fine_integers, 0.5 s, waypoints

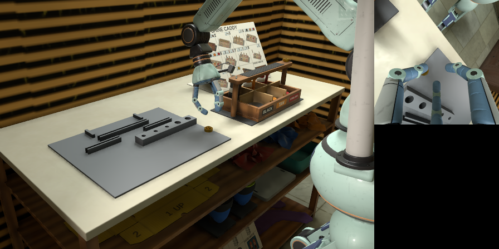R 396 110 93, -46 10 -88, -25 94 24, 41, tips 0 -29 147, 25 14 146, -25 14 147. Base. Camera -284 920 527, 64 -64 -43, -70 -71 2
39596,11014,9280,4164,-26374,-2451,4100,0,-2856,14685,2481,1418,14647,-2465,1404,14672,0,0,0

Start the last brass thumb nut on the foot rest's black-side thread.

40393,11265,6106,8100,-21096,-1698,4118,0,-2848,14638,2449,1380,14665,-2479,1417,14670,1,20,0
